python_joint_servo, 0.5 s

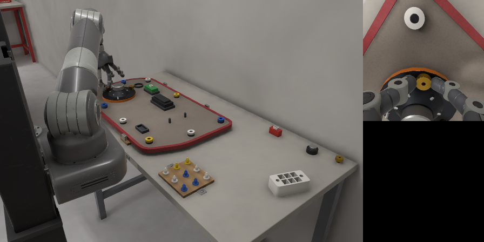R joints -64 63 13 47 -44 89 6, 341 674 927, 6 -8 -99, 73 68 -1, 20, tips 0 -23 176, 30 125 156, 0 21 178, -30 125 157. Torso joints 762. Base. Camera -54 -757 1516, 44 76 -48, 86 -51 -2
arm.servo_j([-1.115, 1.092, 0.232, 0.823, -0.759, 1.560, 0.107])
arm.gripper.move(0.020)
arm.move_thumb(0.000, -0.023, 0.176)
arm.move_index(0.030, 0.125, 0.156)
arm.move_middle(0.000, 0.021, 0.178)
arm.move_ring(-0.030, 0.125, 0.157)
torso.move(0.762)
base.move(0.000, 0.000, 0.000)

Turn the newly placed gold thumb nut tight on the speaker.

arm.servo_j([-1.119, 1.093, 0.222, 0.820, -0.750, 1.561, 0.164])
arm.gripper.move(0.002)
arm.move_thumb(0.000, 0.002, 0.164)
arm.move_index(0.030, 0.110, 0.169)
arm.move_middle(0.000, -0.016, 0.159)
arm.move_ring(-0.030, 0.110, 0.168)
